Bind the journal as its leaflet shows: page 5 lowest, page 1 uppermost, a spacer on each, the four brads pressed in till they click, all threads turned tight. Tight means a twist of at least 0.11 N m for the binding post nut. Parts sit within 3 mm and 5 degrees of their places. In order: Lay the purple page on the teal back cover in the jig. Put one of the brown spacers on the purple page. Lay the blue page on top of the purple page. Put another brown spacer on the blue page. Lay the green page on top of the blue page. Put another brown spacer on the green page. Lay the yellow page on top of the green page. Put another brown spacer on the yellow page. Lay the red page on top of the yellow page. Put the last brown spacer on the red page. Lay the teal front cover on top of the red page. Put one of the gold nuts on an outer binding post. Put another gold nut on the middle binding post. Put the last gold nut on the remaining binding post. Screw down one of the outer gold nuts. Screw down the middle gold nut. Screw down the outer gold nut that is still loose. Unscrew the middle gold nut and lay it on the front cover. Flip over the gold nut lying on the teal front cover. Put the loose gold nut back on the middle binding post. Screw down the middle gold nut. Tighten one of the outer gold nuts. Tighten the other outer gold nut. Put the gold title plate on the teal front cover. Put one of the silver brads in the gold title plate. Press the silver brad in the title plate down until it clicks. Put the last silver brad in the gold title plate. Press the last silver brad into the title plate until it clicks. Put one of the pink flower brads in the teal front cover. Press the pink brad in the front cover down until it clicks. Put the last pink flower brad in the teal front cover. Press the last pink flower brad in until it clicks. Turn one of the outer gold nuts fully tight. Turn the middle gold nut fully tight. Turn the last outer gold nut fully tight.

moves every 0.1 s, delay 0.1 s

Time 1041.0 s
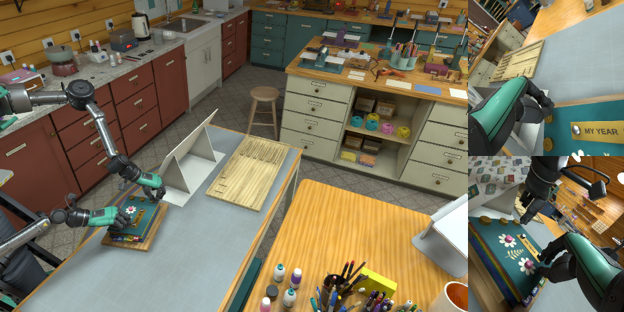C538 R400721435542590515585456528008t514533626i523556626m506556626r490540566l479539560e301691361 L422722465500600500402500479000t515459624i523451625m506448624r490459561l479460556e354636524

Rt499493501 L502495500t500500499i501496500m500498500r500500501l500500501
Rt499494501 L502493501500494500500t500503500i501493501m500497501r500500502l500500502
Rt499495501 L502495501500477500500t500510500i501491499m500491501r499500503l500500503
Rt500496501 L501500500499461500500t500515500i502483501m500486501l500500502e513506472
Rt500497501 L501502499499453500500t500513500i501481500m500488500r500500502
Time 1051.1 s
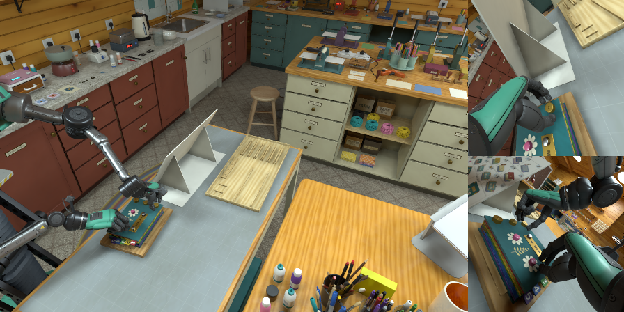C538 R399722432541590515585456528002t515539624i523556626m506556626r490540566l479539560e299691360 L422724461499600500484500401029t515475624i524431625m506431625r490459566l478461559e361647491

Lt500495500i500505500m500504500
Lt500495500i500505500
Lt500495500i500505500m500504500
Lt500495500i500505500m500504501
Rt499491503 Lt500495500i500506500m500504501
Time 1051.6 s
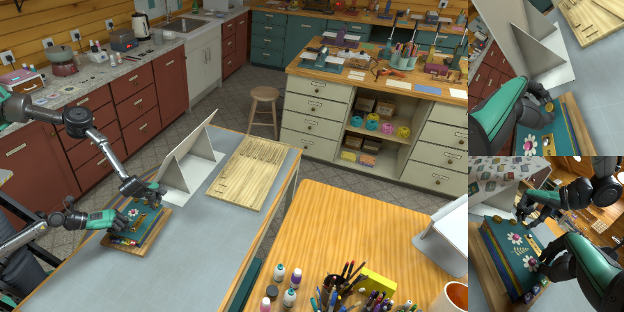C538 R399722432541590515585456528002t515539624i523556626m506556626r490540566l479539560e299691360 L422724461500600500484500401019t515471625i524437626m506436625r490459566l478461559e361647492

Lt500494500i500501500m500505500
Rt499491502 Lt500499499m500506499
Lm500506499
Lt500491498i499507499m500502499
Lt501482495i498510497m500504497r500500497l500500498
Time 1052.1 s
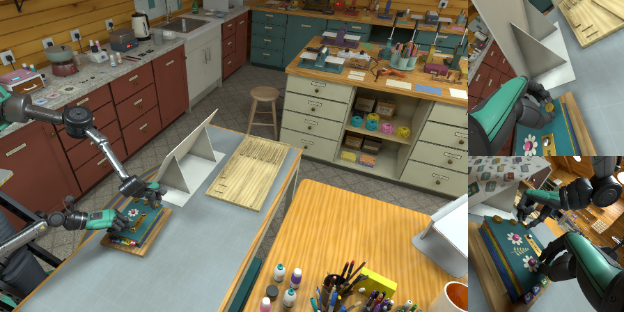C538 R399722432541590515585456528002t515539624i523556626m506556626r490540566l479539560e299691360 L422724461500600500485500401015t515470625i524438626m506442626r490459566l478461559e361647492

Lt502475492i498513496m500507496l501500497
Lt503474491i497514495m500509496r500500497
Rt499490502 Lm499509496r500500497l501499497
Lr500500497
Lr500500497l500500498
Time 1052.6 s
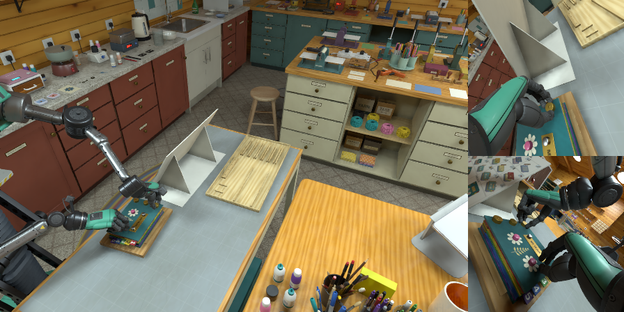C538 R399722432541590515585456528002t515539624i523556626m506556626r490540566l479539560e299691360 L422724461500600500484500401012t515467625i524439626m506442625r490459562l479460556e361647492

Lr500500497l500500498
hold
L502503501500505500500r500499497l500499498
L503503501500514500500e502493512
L503503501500522500500
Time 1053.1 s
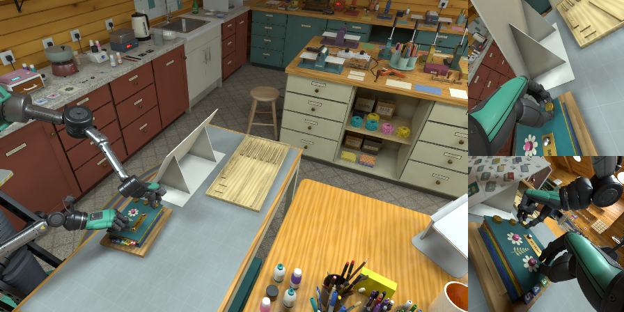C538 R399722432541590515585456528003t515539624i523556626m506556626r490540566l479539560e299691360 L422724461500600500480500402011t515467625i524439626m505442625r490459558l479459552e361647492

L503503502500525500500t502476491i498515494r499499499l500499499
L503503502500526500500
L504503501500526501500t498476491m501506497r499499499
L504503501500526501500
L504503500500526500500t495476490r500499499e498489518
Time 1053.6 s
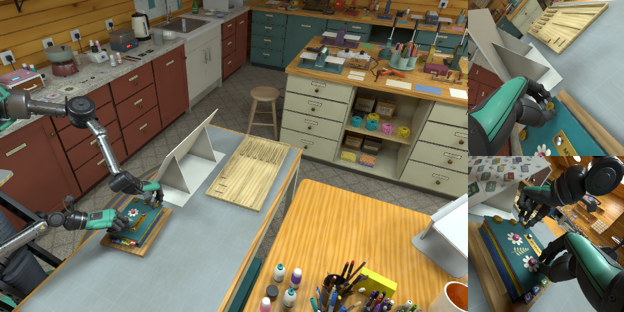C538 R399722432541590515585456528002t515539624i523556626m506556626r490540566l479539560e300691360 L422724462499600500442500418011t520467625i525439626m505444624r490458556l478458551e361644503

L504503500500526500500
L504503500500527500500t494476490
Rt500490503 L504503500500522500500
hold
Lt493476491m500505498
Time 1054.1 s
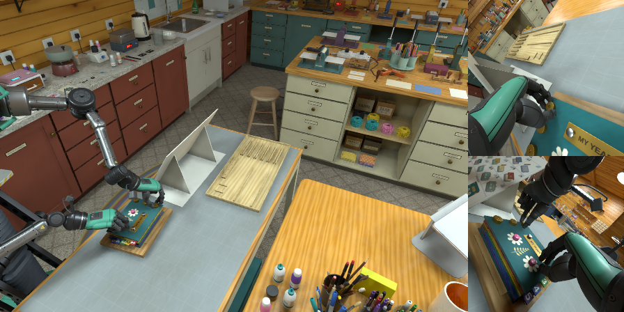C538 R399722432542590515585456528003t515539624i523556626m506556626r490540566l479539560e300691360 L421724462499600500415500447011t520467625i525439626m506444624r490457556l478458551e358640513

hold
Rt500489502
L504503499500503500500t492476491
L504503500500510500500
L504503500500518500500
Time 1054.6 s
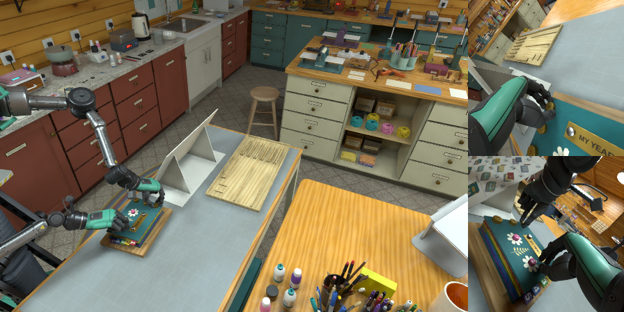C538 R399722432542590515585456528003t515539624i523556626m506556626r490540566l479539560e300691359 L422724462499600501414500449011t518467625i525439626m505444624r490457556l478458551e358640514

L504503500500522500500
L504503499500522500500t501478491i496516494m501503498e496492512
L502503497499515501500t512485495i497514496m500506497
L500503496499507501500
hold
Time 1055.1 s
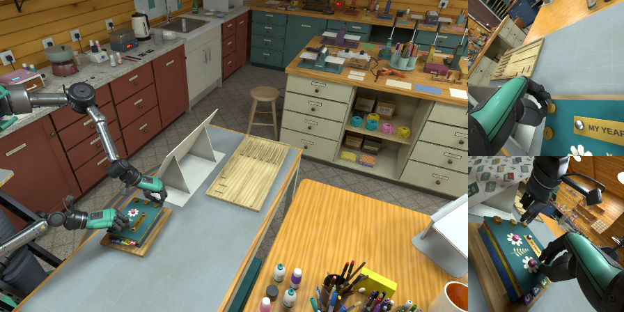C538 R399722432541590515585456528004t515537625i523556626m506556626r490540566l479539560e300691359 L423725463500600501403500476000t507452620i524443625m506443625r490457556l478458551e356637520

Lt509490496i497512495m499511495
Lt509490496
L500503497
L501502500
L502501502
Rt500491502 L503500502
L503498502500501500500i498510496
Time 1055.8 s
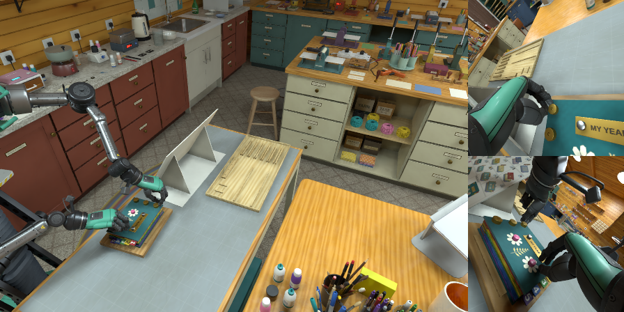C538 R399722432541590515585456528004t515538625i523556626m506556626r490540566l479539560e300691359 L423724463500600500403500477000t509452620i524445625m506443625r490457556l478458551e356637521

L502496502
R502505501 L502492502
R502500501 L502489501t504493497i499505498m499508496
R502492502t499491501 L502485499r500500501
R502483501 L500483497t502509504i501496502m500501500r500503510l501503508
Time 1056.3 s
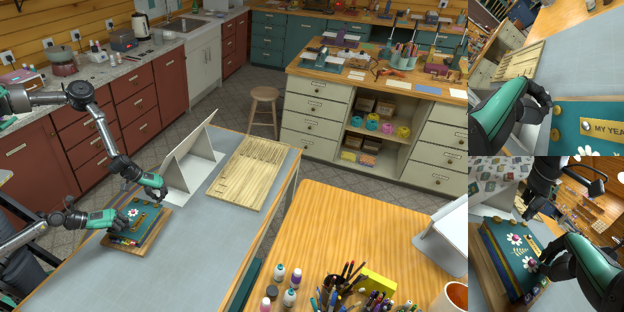C538 R399722432541590515585456528005t515537625i523556626m506556626r490540566l479539560e300691359 L424721464500600500403500477000t513451620i523450623m506444625r490457556l478458551e355636522

R502476501t500500499 L499483496t502507504i500499502m501504500
R502473501t500506499 L499486497t502505504i500501502e502490499
R502479502t500507499 L499491498m500504500l500500502
R502490502 Lt501495499i499504499m500503499
Rt500503500 Lt502485494i498508496m499508496r500499498l500499498
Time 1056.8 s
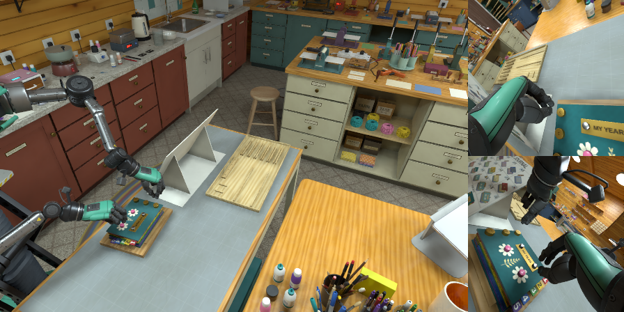C538 R399711432541590514585456529006t515535625i523556626m506556626r490540566l479539560e302690358 L423713463500600501403500478000t514458625i524448626m506447625r490460565l479461559e355632524

R502501501 Lt502483493i498508496m499508496r500500497l501500497
Lt501492497i499504498m500504498r500500497l501499497
R501501499t500498500i500502500m500502500 L501499500500501500500t501498500i500502500m500501500r500500498
R501498482499502503500t500493500i500508500m500507500 L499484497501505498500t501506501i501495501m501494501
R500494462499503506500t500487500i500513500m500512500 L496465492501511496500t500521502i502480502m501479502r500500502l500500502
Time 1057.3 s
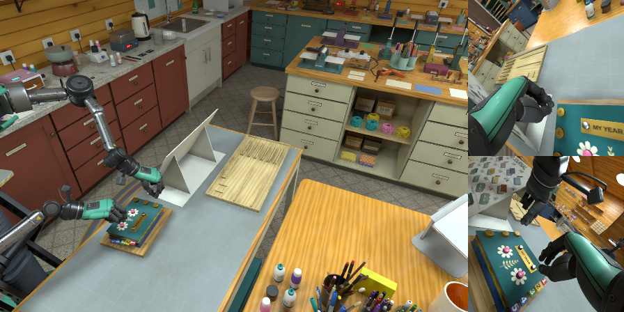C538 R399710432541590514585456529004t515537625i523556626m506557626r490540566l479539560e303690358 L423712462500600501402500478000t514456624i524449626m506448625r490460562l479460556e355632524

R501491447498504507500t500484500i500516500m500516500 L495454491501515494500t500533500i501471501m500471500
R500491445499505507500t500482500i500517500m500517500 L495454493501517494500t500529499i500476499m500474499e490479516
R500491446498505507500t500482500i500517500m500517500 L498457499500517494500i498483498r500500502l500500502e488480517
R500491447498505508500 L500459505499517494500r500500502
R501491447498505508500 L503464512498517494500
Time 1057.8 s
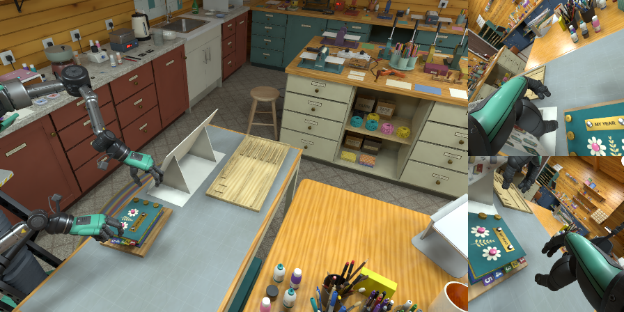C538 R399706409532594510591466523050t515515625i523579626m506579626r490540566l479539560e301684343 L421691459510600501401510502057t515489624i525419626m507416625r490460565l479460558e350623532

R501490447499505508500e489475464 L505466516498516493500l500501501
R501490446498505508500 L508472520498516492500
R500490445498505507500 L509478522498515491500
R500491446498504507500 L507489518498510494500
R501492447499504508500
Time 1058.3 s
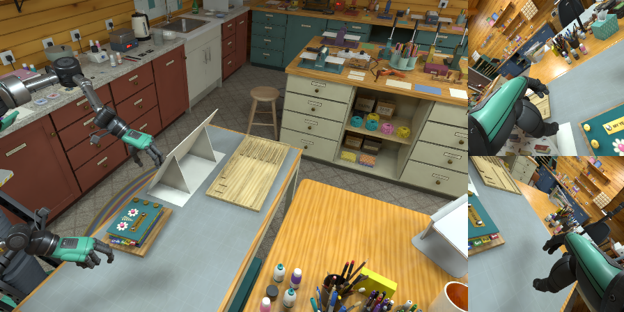C538 R398701381521598504596479517063t515508625i523585626m506585626r490540566l479539560e298674329 L423675466523597494407523529062t515492624i524415625m507415625r490460566l478461560e338621544

R502491446499505508500
R501491448498505507500
R500495465498503505500
R501498486
hold
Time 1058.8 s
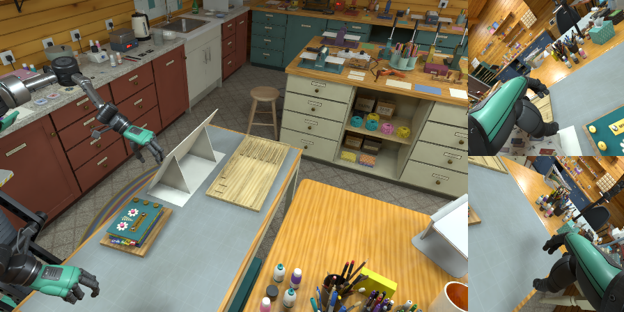C538 R398696356509600501599490510063t515508625i523585626m506585626r490540566l479539560e295665320 L424674468525597492409526532062t515492624i524415625m507415625r490460566l478461560e335621546

L502502502
hold
hold
R501502501
L501501500
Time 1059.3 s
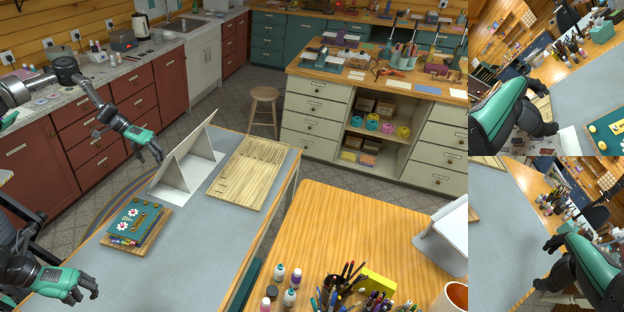C538 R398696356509600501599491510063t515508625i523585626m506585626r490540566l479539560e295664320 L424674468525597492409526532062t515492624i524415625m507415625r490460566l478461560e336621546

R501502501
hold
hold
hold
hold
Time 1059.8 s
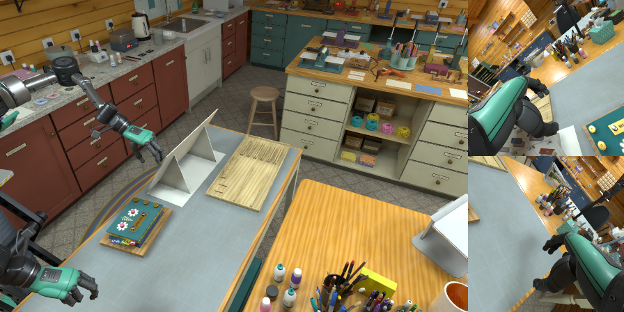C538 R398696356509600501599491510063t515508625i523585626m506585626r490540566l479539560e295664319 L423673468525597492409526532062t515492624i524415625m507415625r490460566l478461560e336621545

hold
hold
hold
hold
hold
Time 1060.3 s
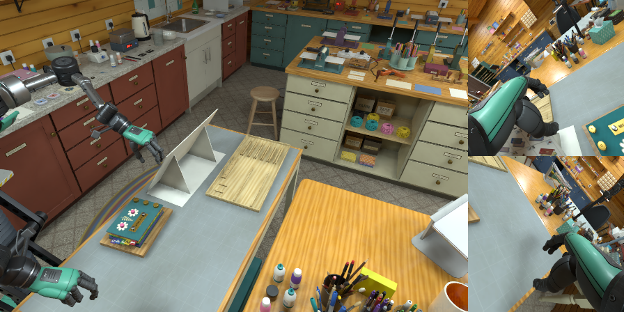C538 R398696355509600501599491510063t515508625i523585626m506585626r490540566l479539560e295664319 L423673468525597492409526532062t515492624i524415625m507415625r490460566l478461560e336621545

done
